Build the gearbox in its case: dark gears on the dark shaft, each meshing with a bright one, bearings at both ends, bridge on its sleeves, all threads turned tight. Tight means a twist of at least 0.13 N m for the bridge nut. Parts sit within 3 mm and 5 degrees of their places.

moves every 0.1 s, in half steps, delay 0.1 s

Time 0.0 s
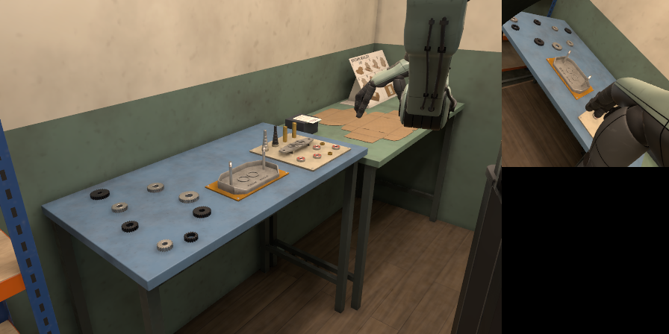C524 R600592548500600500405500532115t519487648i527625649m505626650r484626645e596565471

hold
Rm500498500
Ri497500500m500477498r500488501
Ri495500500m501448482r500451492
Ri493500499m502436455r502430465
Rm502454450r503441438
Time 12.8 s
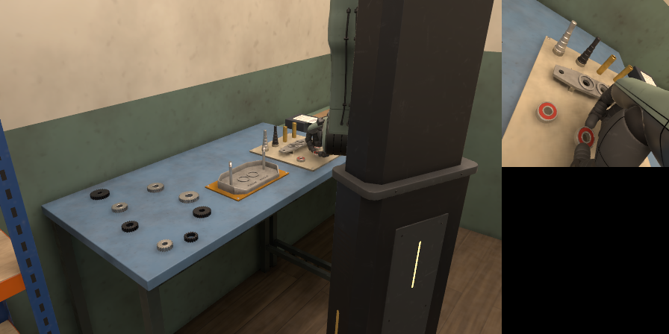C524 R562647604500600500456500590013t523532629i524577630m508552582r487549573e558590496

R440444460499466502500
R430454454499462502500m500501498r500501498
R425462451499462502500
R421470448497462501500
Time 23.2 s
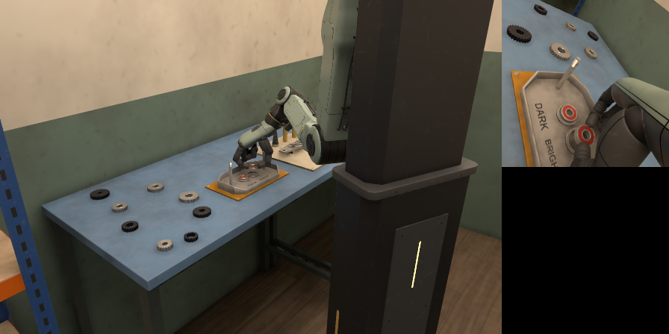C524 R501644566500600500400500501014t523533629i523578630m508554576r486552567e548592487

hold
R500500500500500500500
hold
R500500500
R500504500
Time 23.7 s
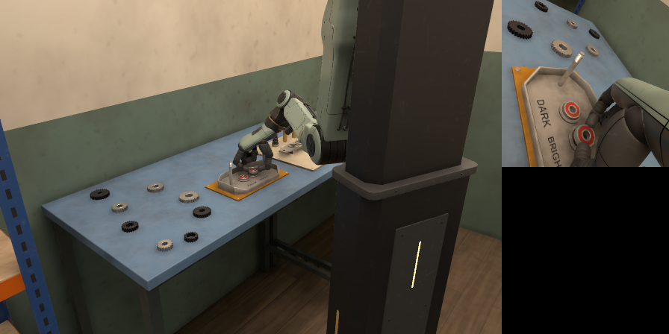C524 R501646566500600500400500501014t523533629i523578630m508554576r486552567e548592487

R500510500
R500512500
R500510500
hold
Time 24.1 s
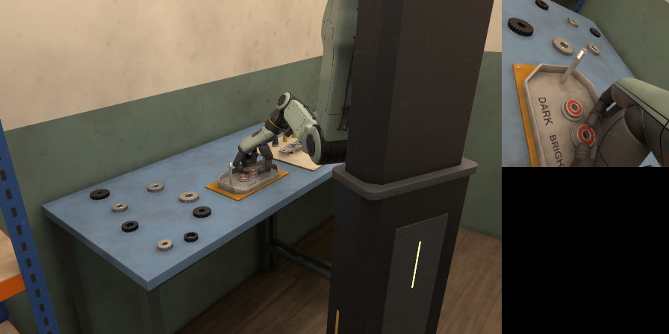C524 R501648566500600500400500501014t523533628i523578630m508554576r486552567e548592487

hold
R500502500t500503499i501495499
Rt500501500i500498500
R500500500t500499500i500501500
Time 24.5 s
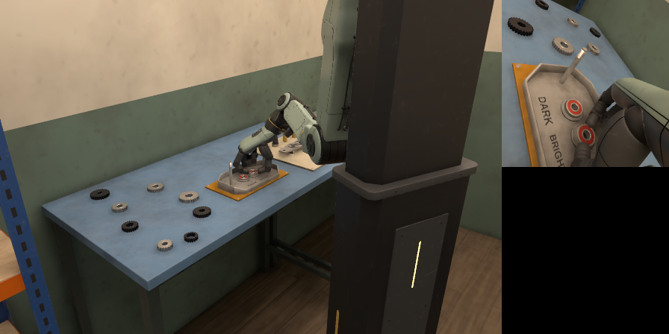C524 R501648566500600500400500501014t523533628i524578630m508554576r486552567e548592487

R500496500
R500476500t500499500
R500452500t500499500i500501500
R501434503t500497500i499503500m500499502r500499502
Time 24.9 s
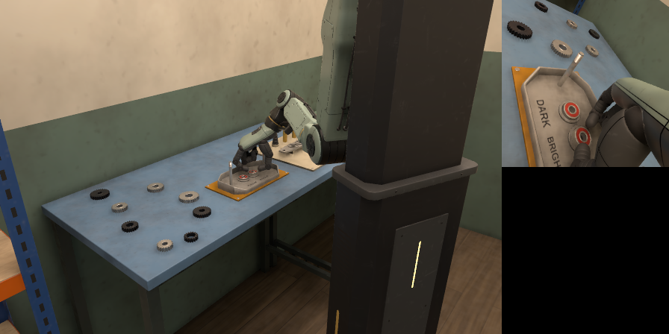C524 R501644567500600500400500501016t523532629i524580630m508554576r486552567e548592487

R502424508500502500500t500495500i499506500m500499507r500498506
R510428532497510501500r500499506
R520440559494518501500m500500507r500499507
R527454578494524501500m500500507r500499506
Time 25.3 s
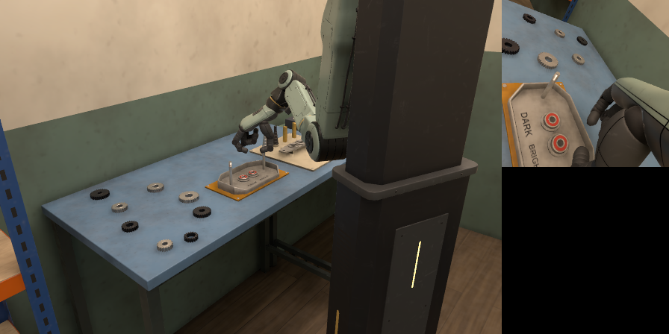C524 R503629571499600500400499506023t523527629i522585630m508553582r487551573e548591491

R529464589494526501500m500499506r500498505
R530472592494528501500
R531478595494528501500
R531484595496526502500m500500501
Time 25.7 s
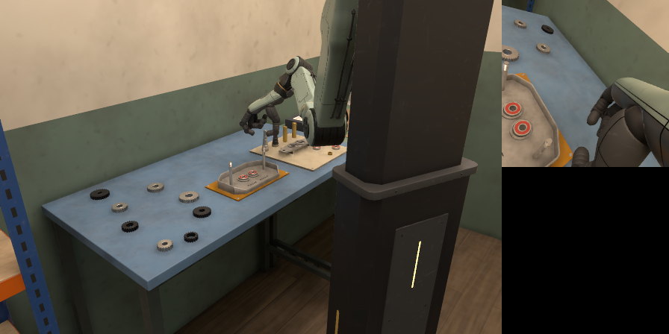C524 R509621590497600495403499526023t523527629i522586630m508552589r487548579e548587506

R532488596497526501500
R532492596497528501500
R531496597496528502500
R532502596497528501500
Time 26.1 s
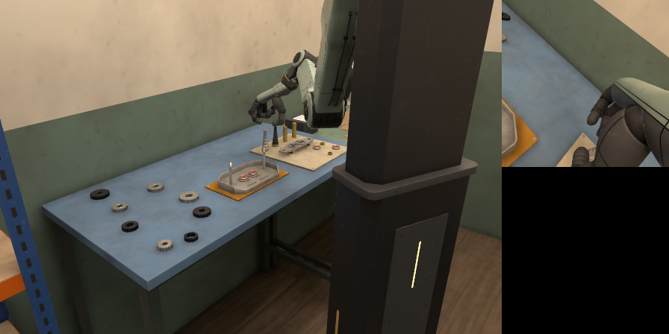C524 R516619612494599491411499545023t523527629i522586630m508552590r487548579e550580521

R532506593497526501500
R527512585499524502500
R524518574500522500500
R518526551500514500500
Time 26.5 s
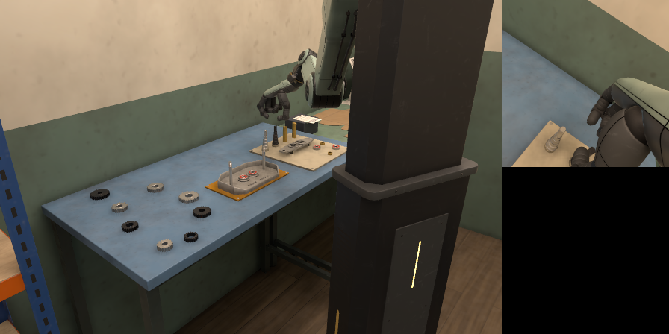C524 R522621631491599489421500561023t523527629i522586630m508552590r487548579e552570536

R510526530503506499500
R504518512
hold
hold
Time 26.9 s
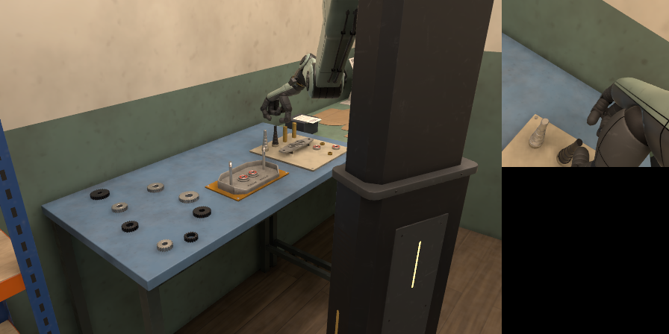C524 R524625637491599489424500565023t523527629i522586630m508552590r487548579e553565542

hold
R497514501500500500500t500504500i500497500
R497526501t500505500i501495500
R498530499
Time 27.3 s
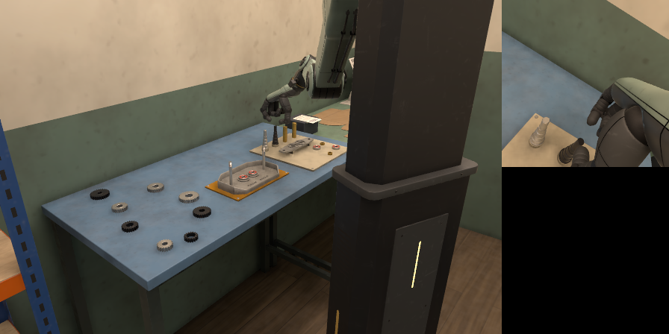C524 R524627637491599489424500565021t523529629i523584630m508552590r487548579e553565542

R501530498i500497501
R500526500t500501500
R500518500t500498500i500499500
R500508500t500501499i501496498m500500497r500500498
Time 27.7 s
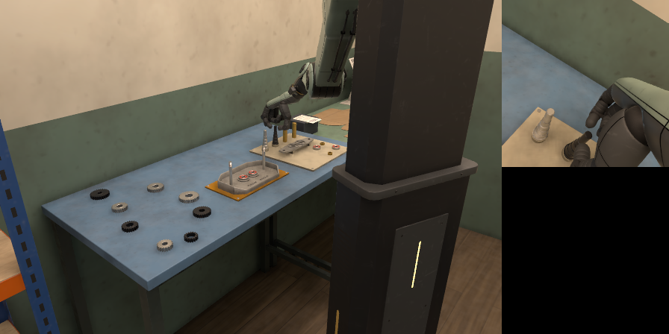C524 R524633637491599489424500565015t523532629i523580631m508552590r487548579e553564543

Rt500501500i500500499m500501500r500500501
Rt500502500i500498500r500500501
Ri500502501m500500502
Ri500499501
Rt499504500i500496500
Rt499505500i500495500
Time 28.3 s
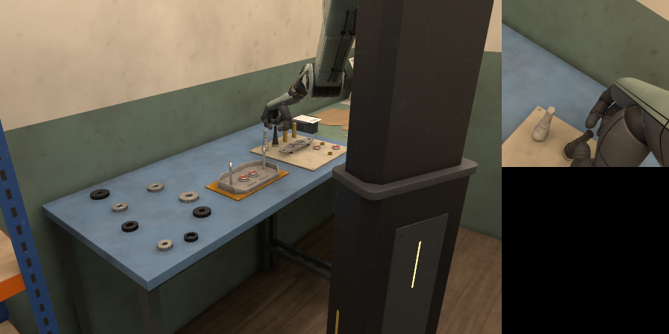C524 R524634637491599489424500565014t523533629i523579631m508553590r487548580e553564543

Rt500504500i501495500
Rt500503500i500495500
Ri500495500
Rt500502500i500495500
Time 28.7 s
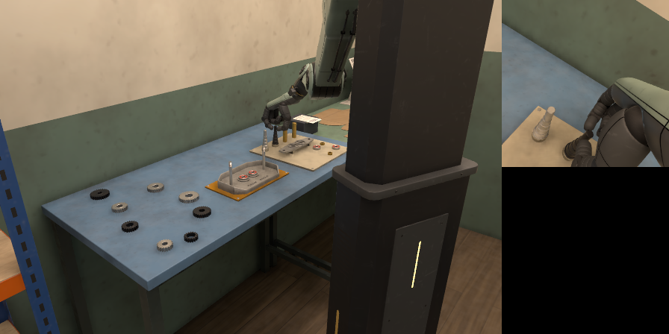C524 R524634637491599489424500565006t522538629i524573631m508552590r487548580e553564543

Rt500502500i501495500
Rt500503500i501495500
Rt500504500i500499500
Rt500502498i500498498m500500499r500500499
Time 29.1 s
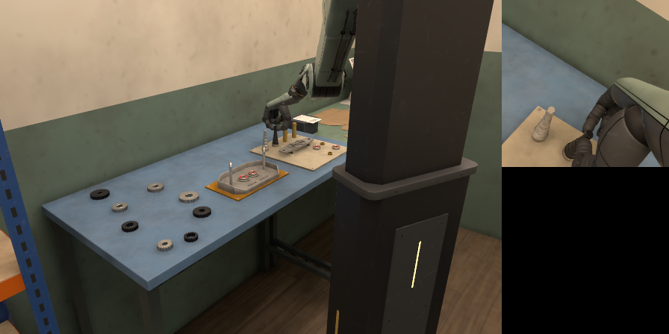C524 R524634637491599489424500565001t522540629i525568631m508552590r487548580e553564543

Rt501504497i501495497m500500496r500500497
Rt501506496i501492495r500500496
R500500500i501493496m500500496
Rt501507497i502492496m500500496r500500497
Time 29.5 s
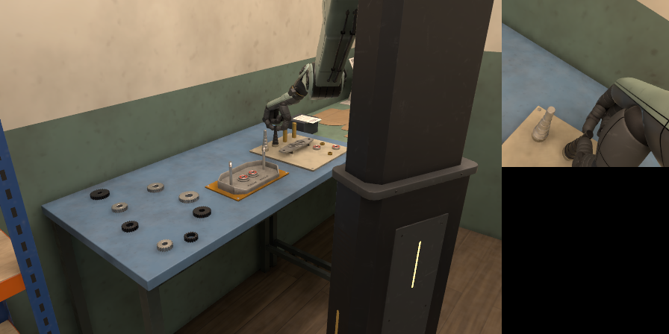C524 R524634637491599489424500565000t522541628i525567631m508552587r487548578e553564543

Rm500500496r500500497
R500496500m500500496r500500497
R500482500i501493497m500500496r500501497
R498464499m500500496r500501497
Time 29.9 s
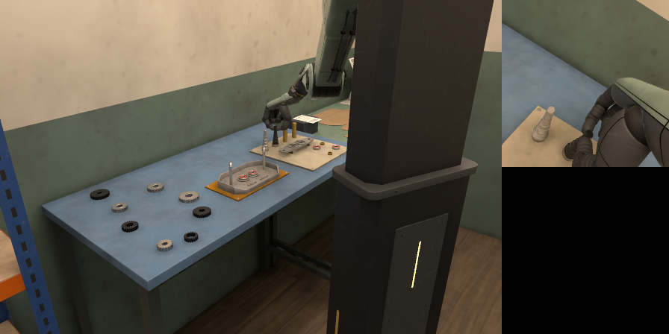C524 R524634637491599489424500565000t522541628i525567631m508553582r487549573e553564543

R499442497
R500428496m500501497r500501497
R495432485
R489446469
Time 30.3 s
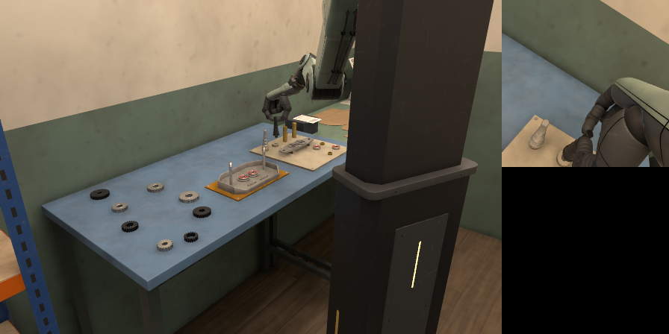C524 R524623637491599490424500565000t522541628i525567631m508553577r487550570e553566541

R477462446r500502499
R468476423
R463486408
R461492400497498501500
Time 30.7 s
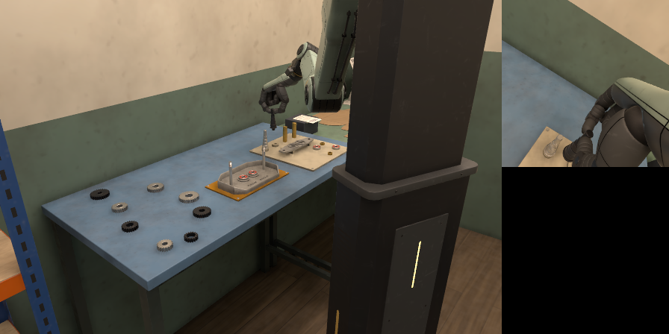C524 R521614628491599490424500565000t522541628i525567631m508554576r487551568e551574531

R460498397497496501500
R460502397
R458506398
R459510396497498501500
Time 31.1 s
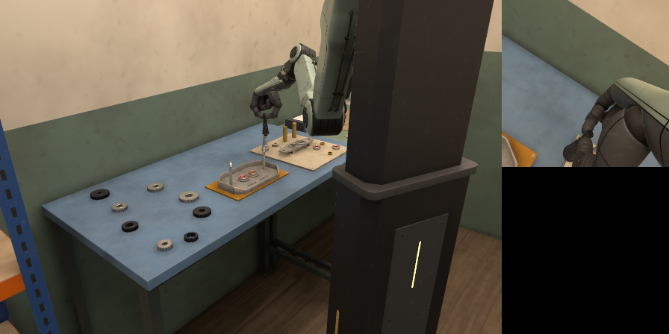C524 R511612604491599490423500564000t522541628i525567631m508554576r487552568e548584513

R460512397
R459516399497498501500
R459522399
R461528400499496502500
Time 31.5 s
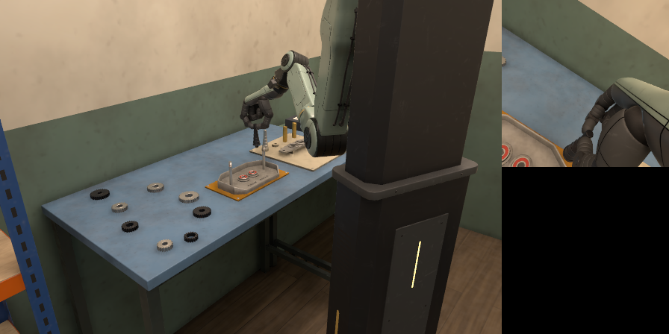C524 R502615581492599490423500564000t522541628i525567631m508554576r487552568e547591493

R465534409
R469540424
R479542447
R489540469
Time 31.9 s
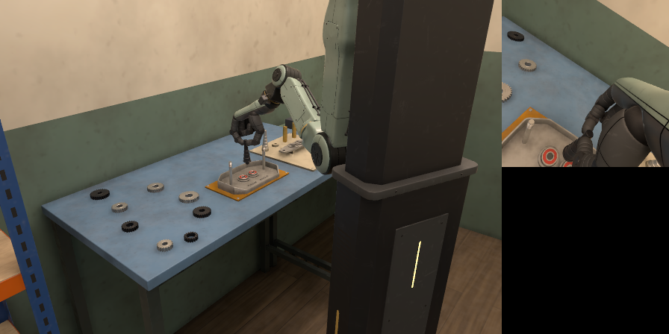C524 R494622561491599490422500562000t522541628i525567631m508554576r487552568e550593474

R496526488
hold
hold
hold
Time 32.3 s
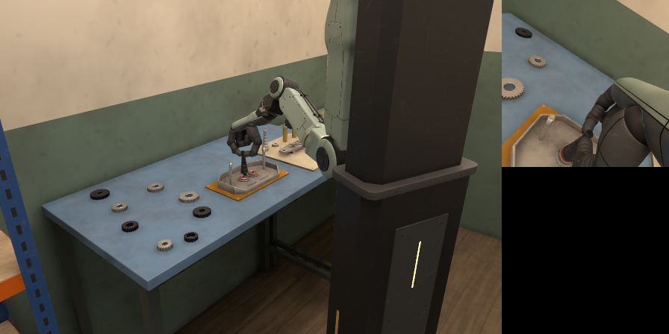C524 R493628557491599489422500562000t522541628i525567631m508554576r487552568e552593470

hold
R497504501505500503500
R496510500513500506500
R498512499
R501512498503500502500t502506498i501493495
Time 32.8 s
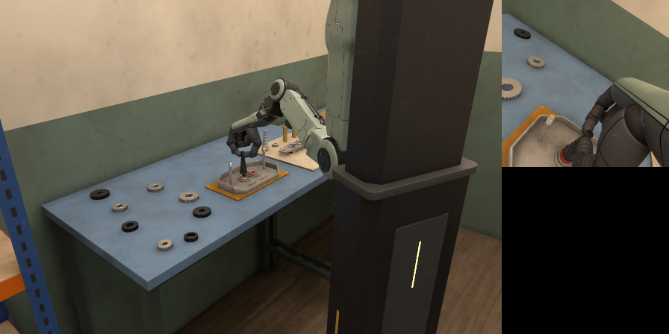C524 R492629558489599494422495562000t522541628i525567631m508554576r487552568e553593467

R500514500
R500514500
R500508500
hold
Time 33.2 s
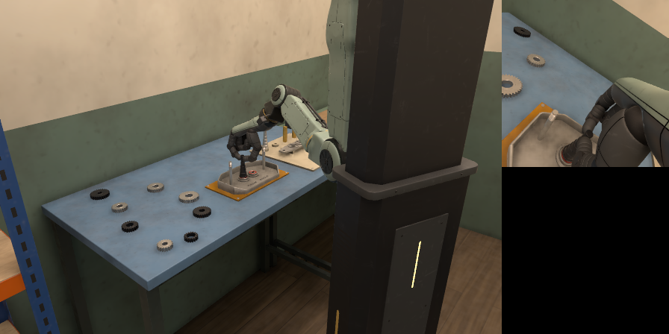C524 R492632558488599495422494562000t523541628i525567630m508554576r487552568e553593465

hold
Rt500503499i500496498
R500498500t500500499i500499500
Rt500499500i500501500
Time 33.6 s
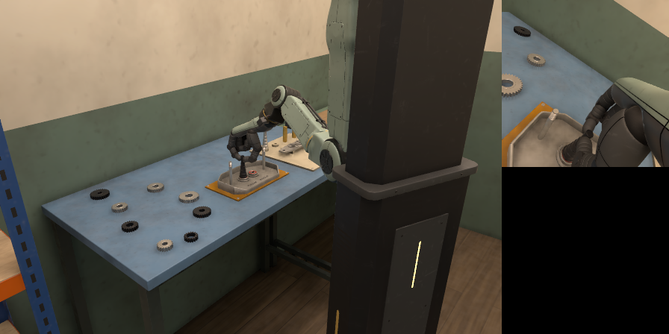C524 R492633558488599495422494562000t523541628i525567631m508554576r487552568e553593465

R500492500
R501472506t500499500i500501499
R505454515i500501500
R513452543498500499500t500495500i499505500m500500501r500500501
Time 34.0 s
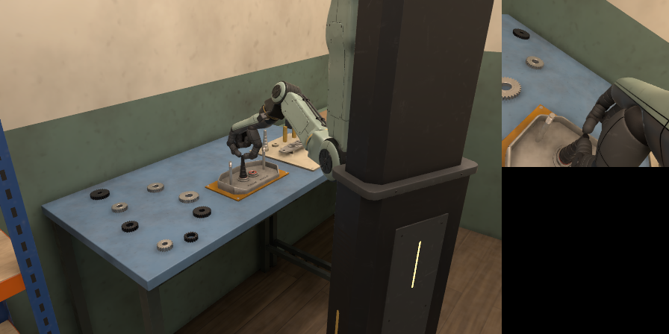C524 R492630558488599495422493562002t523539628i525568631m508554576r487552568e553593466

R521456572497502498500t500492501i499510500m500499506r500498505
R528466591t500492502i499510500m500500507r500499506
R532476600497502498500t500497500i499507500m500500507r500499506
R532484603497502498500m500500507r500499506
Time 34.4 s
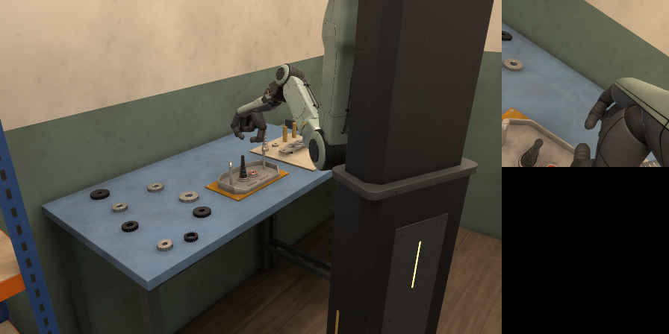C524 R498620575489599494422495563015t522531629i524578630m508553582r487551573e549593481

R532488603t500501499m500499506r500498505
R532494603498502499500t500501500r500498504
R532498603499504497500
R531502605499504497500
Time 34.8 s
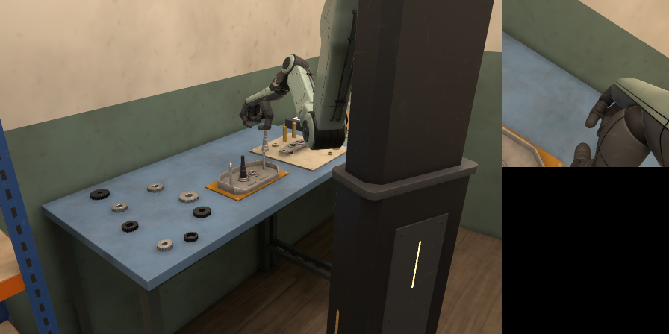C524 R504618594489599491423497564015t522532628i523580631m508552589r487549579e547588503

R531508602499502497500
R529516593499502497500
R526522580
R517526556501502498500
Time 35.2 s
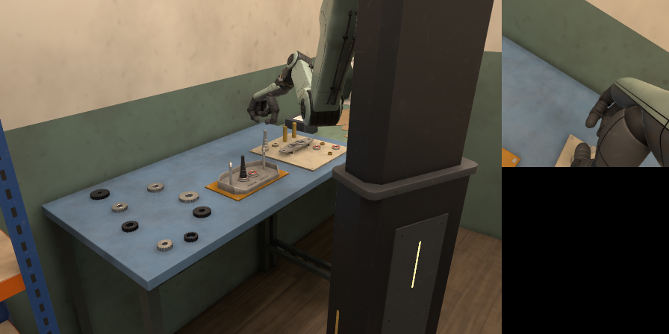C524 R512621619491599489424500565015t522533629i523580631m508552589r487548579e548579523

R510528532
R503520514
hold
hold
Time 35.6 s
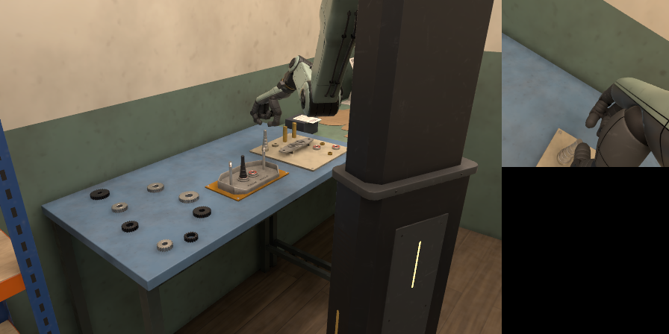C524 R514625625491599489424501565015t522533629i523580631m508552589r487548579e549574530

hold
R500522500
R500542500
R500542500
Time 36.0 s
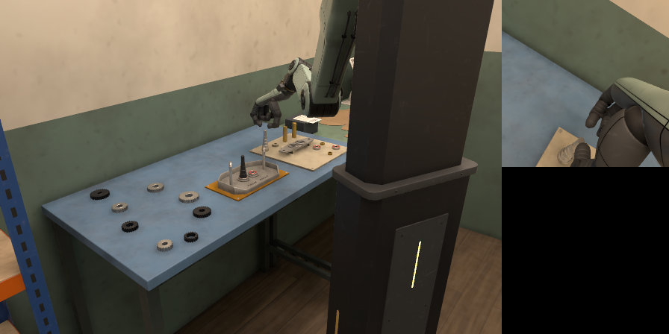C524 R514628625491599489424500566015t522533629i523580631m508552589r487548579e549575530

R500532500
hold
R499504497
hold
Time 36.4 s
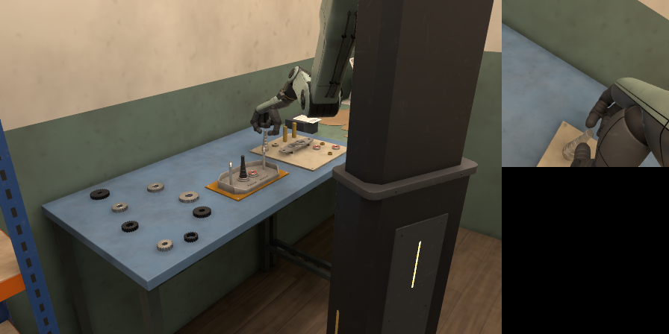C524 R514634625491599489424500566015t522533629i523580631m508552589r487548579e549575530

hold
Rt500501500i500498500
Rt500505500i501495500
hold
R500500500i501495500
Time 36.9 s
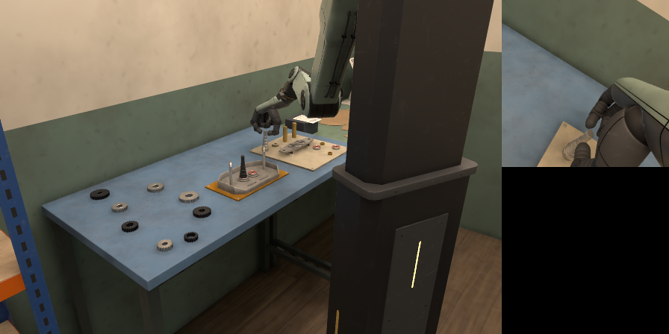C524 R514634625491599489424500566014t522533629i523579631m508552589r487548579e549575529

Ri500495500
Rt500501500i500495500
Rt500502500i500495500
Rt500503500i501495500
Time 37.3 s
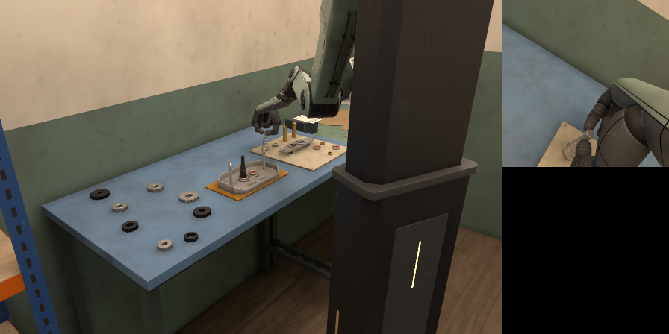C524 R514634625491599489424500566005t522538629i524572631m508552589r487548579e549575529

Rt500503500i501495500
Rt500504500i500498500
Rt500501499i500499499
Rt500503497i500496497m500500498r500500498
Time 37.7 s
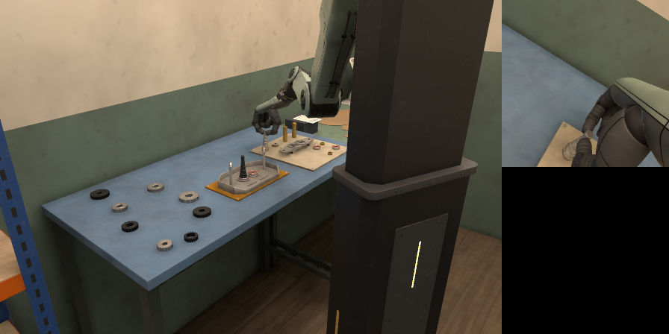C524 R513634625491599490425500566001t522540629i525568631m508552589r487548579e549575529

Rt501506497i502493496m500500496r500500496
Rt501506497
Rt501507497i501493497m500500496r500500496
Rm500500496r500500497
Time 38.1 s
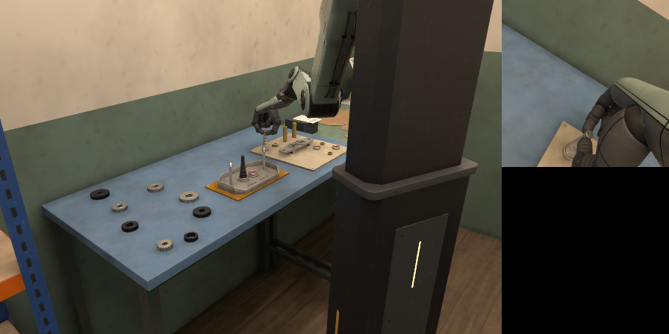C524 R513634625491599489424500566000t522541628i525567630m508552586r487548576e549575529

Rm500500496r500500497
Rm500500496r500501497
R500496500
R500484500t501507497m500500496r500501497
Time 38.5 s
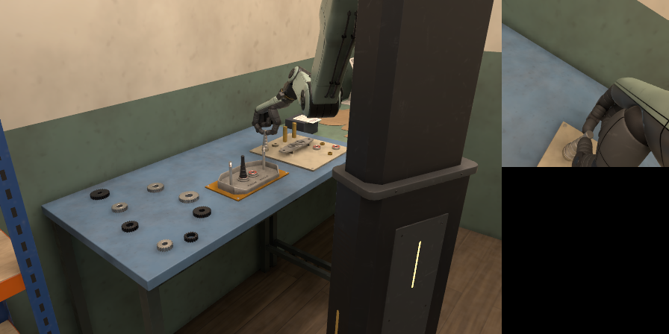C524 R513634625491599490424500566000t522541628i525567631m508552581r487548573e549575529

R500468496
R497456482m500501497r500501497
R493450465
R486456439500498500500
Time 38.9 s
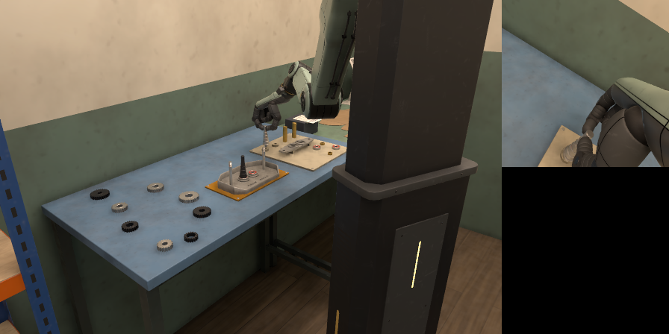C524 R513628624491599490425500566000t522541628i525567631m508553577r487550569e549576528

R482468416499496502500i502493496m500501500r500502499
R479480402
R476488398497496501500
R476496398
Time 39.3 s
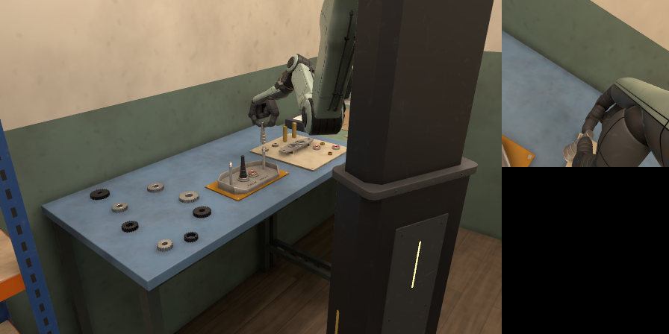C524 R510621607491599491424499565000t522541628i525567631m508554576r487552567e548584513

R478500399497496501500
R476506398497496501500
R478512399498496499500
R480520407
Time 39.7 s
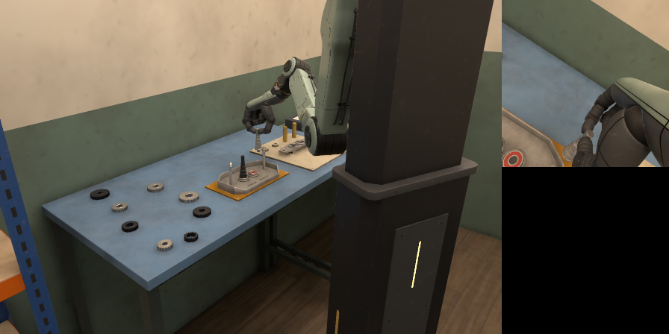C524 R505620585491599490422499563000t522541628i526567631m508554576r487552567e548591494

R482526423497496501500
R488530448
R493530470
R497518486
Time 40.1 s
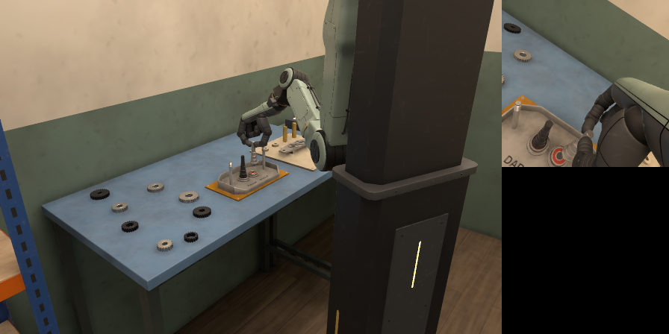C524 R501626568492599489421500561000t522541628i526567631m508554576r487552567e550593479

R500506496
hold
hold
R499504502507500504500
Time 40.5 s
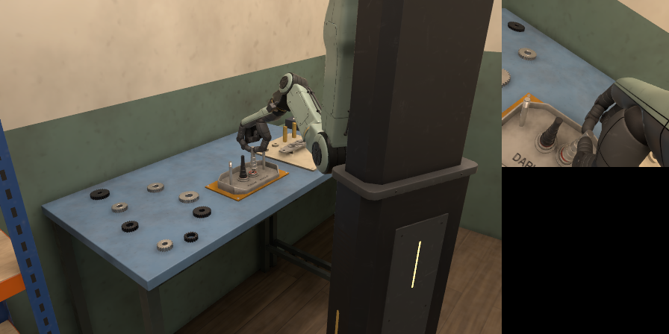C524 R501628566492599489421500561000t522541628i526567631m508554576r487552567e550593476

R497510501515500507500
R498514499511500505500
R499514497
R500514500
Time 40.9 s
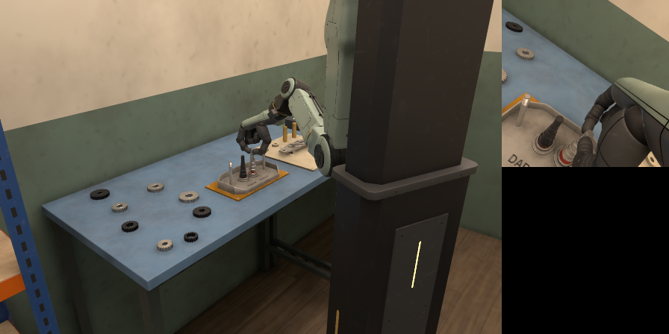C524 R500630566489599495421494561000t522541628i526567631m508554576r487552567e551593472

R500512500
R500508500
hold
Rt502506498
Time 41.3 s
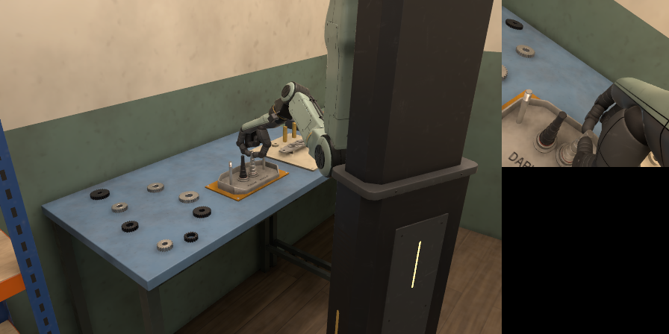C524 R500633566488599496421493561000t522541628i526567631m508554576r487552567e551593472

R500500500
Rt501505499i500494497
Rt500502499i500498499
R500498500t499500500i500501500
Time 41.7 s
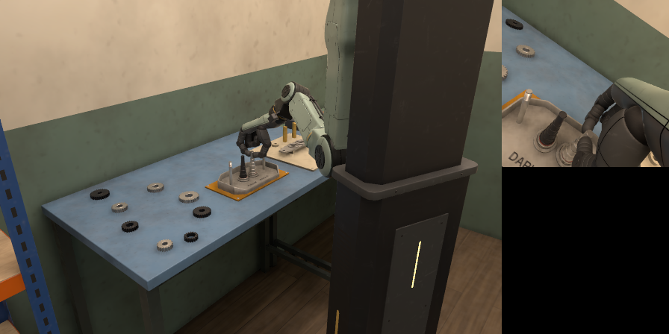C524 R500633566488599496421493561000t523541628i526567631m508554576r487552567e551593472

Rt500499500
R497494501i500501500
R494476499t500499500
R486460496t500497499i500503499
